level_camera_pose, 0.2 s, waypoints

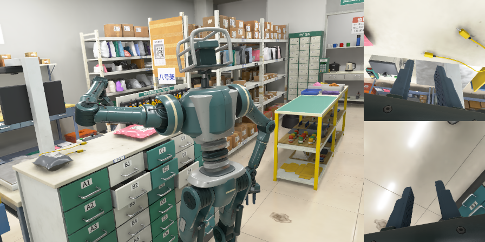R 376 931 1523, 1 100 0, -99 1 -14, 34. L -471 295 1385, -32 89 33, -72 0 -70, 32. Base. Camera 1515, -1 24 97, 100 6 0
R594733631501600500401501486034 L382574596468589533428500430032 B500500500

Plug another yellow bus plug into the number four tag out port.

L374579593484590542407501463032
